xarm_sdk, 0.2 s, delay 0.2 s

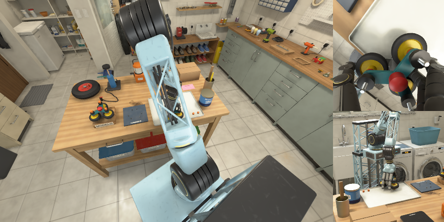R 503 -218 930, -2 7 -100, 40 -91 -8, 120, tips 0 -101 171, 30 94 177, 0 42 178, -30 93 177. Camera 4 160 1712, 54 -37 -76, -56 -83 0
arm.set_servo_cartesian([502.9, -218.0, 929.6, -175.5, -0.4, 23.8])
arm.set_gripper_position(668)
arm.move_thumb(0.0, -100.7, 171.3)
arm.move_index(30.3, 94.0, 176.8)
arm.move_middle(0.0, 42.3, 178.1)
arm.move_ring(-30.3, 93.4, 176.9)

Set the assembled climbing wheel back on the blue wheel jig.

arm.set_servo_cartesian([502.9, -217.9, 929.6, -175.5, -0.4, 23.8])
arm.set_gripper_position(630)
arm.move_thumb(0.0, -100.6, 171.3)
arm.move_index(30.3, 93.0, 177.2)
arm.move_middle(0.0, 35.1, 178.1)
arm.move_ring(-30.3, 92.5, 177.3)
